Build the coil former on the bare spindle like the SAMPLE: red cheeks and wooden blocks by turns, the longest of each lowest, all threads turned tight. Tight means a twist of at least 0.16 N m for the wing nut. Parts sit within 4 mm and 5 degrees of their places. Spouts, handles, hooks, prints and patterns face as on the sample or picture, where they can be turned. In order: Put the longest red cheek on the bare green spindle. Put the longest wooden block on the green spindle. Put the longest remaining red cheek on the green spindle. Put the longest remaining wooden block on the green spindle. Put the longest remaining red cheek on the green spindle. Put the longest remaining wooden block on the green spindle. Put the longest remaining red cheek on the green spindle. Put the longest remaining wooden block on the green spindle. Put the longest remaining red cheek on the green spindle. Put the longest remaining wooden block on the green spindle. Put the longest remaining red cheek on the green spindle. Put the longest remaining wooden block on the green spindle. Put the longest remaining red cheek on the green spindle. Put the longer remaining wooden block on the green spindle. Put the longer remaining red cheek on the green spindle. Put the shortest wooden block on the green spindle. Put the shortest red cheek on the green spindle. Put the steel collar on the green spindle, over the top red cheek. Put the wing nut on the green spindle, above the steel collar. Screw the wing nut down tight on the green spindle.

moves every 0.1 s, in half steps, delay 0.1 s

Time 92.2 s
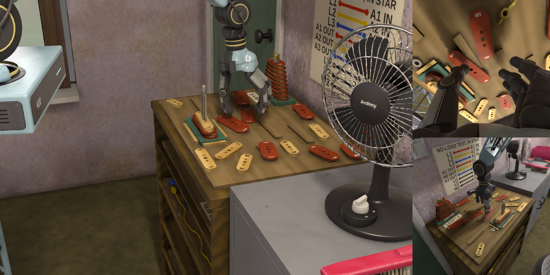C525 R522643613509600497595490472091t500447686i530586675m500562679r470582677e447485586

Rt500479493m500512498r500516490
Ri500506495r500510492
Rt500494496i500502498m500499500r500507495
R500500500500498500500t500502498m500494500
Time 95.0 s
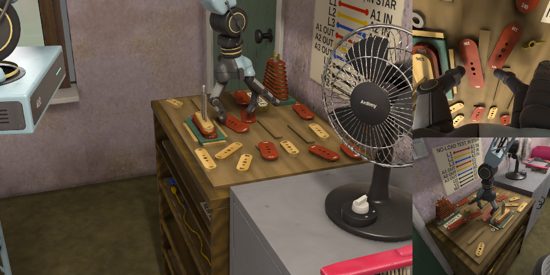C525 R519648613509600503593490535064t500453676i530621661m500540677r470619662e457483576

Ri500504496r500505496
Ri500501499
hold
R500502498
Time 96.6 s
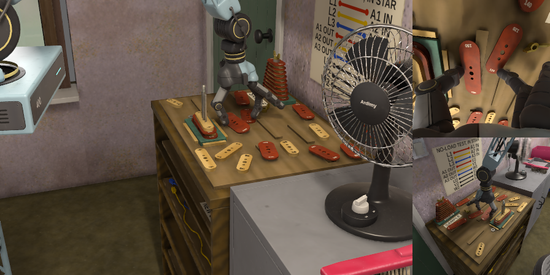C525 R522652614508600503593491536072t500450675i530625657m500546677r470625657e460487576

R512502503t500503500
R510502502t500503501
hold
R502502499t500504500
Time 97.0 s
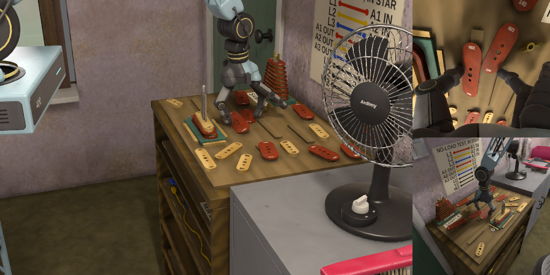C525 R524652615508600503593492536072t500450675i530625657m500546677r470625657e461488576

R497502497t500504500
R491500496t500504500
R487500495
R485498494t500502500
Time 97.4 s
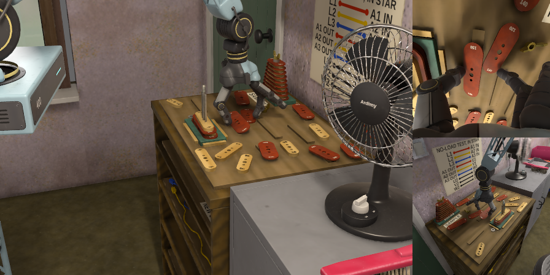C525 R523652615508600503593491536069t500453675i530625657m500546677r470625657e460488576

R489498495
Rt500499500
Rt500498500
hold
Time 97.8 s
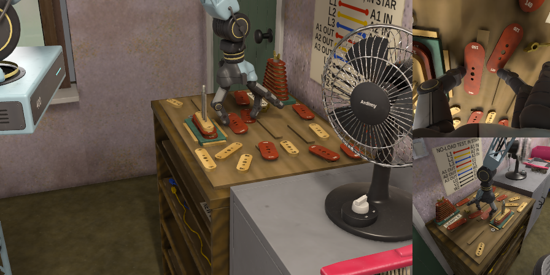C525 R521652614509600503593491536069t500454675i530625657m500546677r470625657e459487576

Rt500498500
R502500499
R505502497
R509502498
R512502501
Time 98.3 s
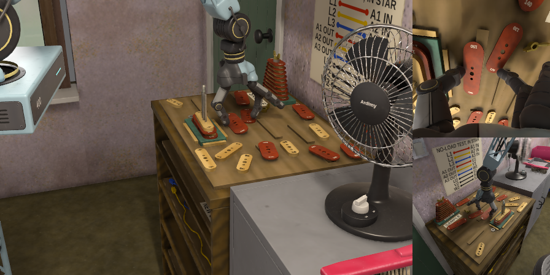C525 R521652614509600503593491536070t500452675i530625657m500546677r470625657e459487576

R514502503
R512502503
R507502504
R505500503
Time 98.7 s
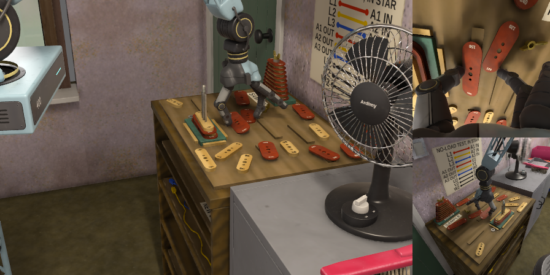C525 R524652614508600503593491536072t500451675i530625657m500546677r470625657e461488576

R505498503
R504496501
R500492500
R500488500
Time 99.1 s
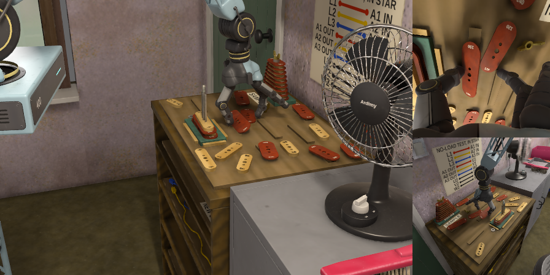C525 R525651615509600503593491536072t500451675i530625657m500546677r470625657e461488576

R500488500
R500490500
hold
hold
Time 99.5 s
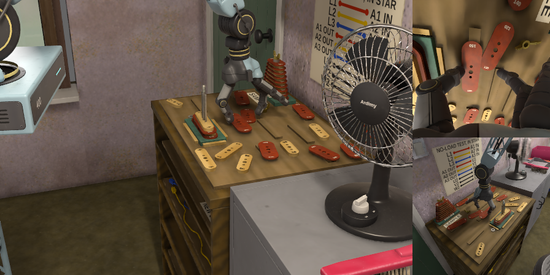C525 R525649615509600503593491536071t500451675i530625657m500546677r470625657e460487575

hold
R499498498t500503495m500497495
R495498495500502502500t500507490m500493490
R492500490499506504500t500509486m500491486
R489502487499508504500t500509487m500496493
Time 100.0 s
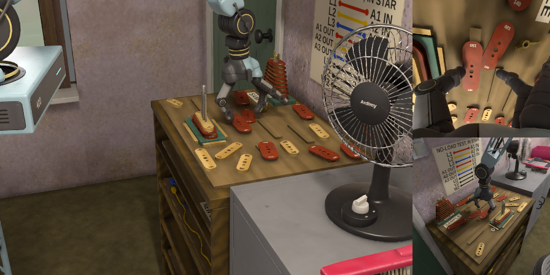C525 R524649614508600503593492535060t500457669i530625657m500540670r470625657e460486575

R487504486499506504500t500502495m500496492
R486504488499506506500m500497496
R490506489t500498500
R494506492499504504500t500500499
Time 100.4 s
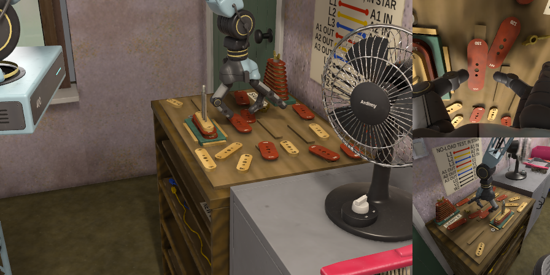C525 R522650612505600502595494531049t500462661i530625657m500534661r470625657e460486575

R495504495t500502497
Rt500501502m500498499r500499501
Rt500503503i500496504m500493498r500496504
Rt500501500i500499500m500501500r500499500
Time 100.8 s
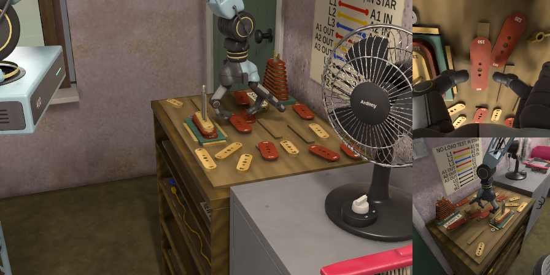C525 R521651611504600501596496529047t500463659i530625657m500533660r470625657e461486574

R500500500i500500499m500502500r500501499
R500508500t500500497i500502498
R500514500
R500522500
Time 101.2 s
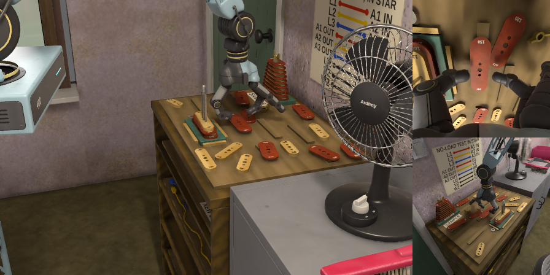C525 R521651611504600501596496529046t500464658i530624657m500533660r470625657e461487575

R500524500
R498520500
R500512500
hold
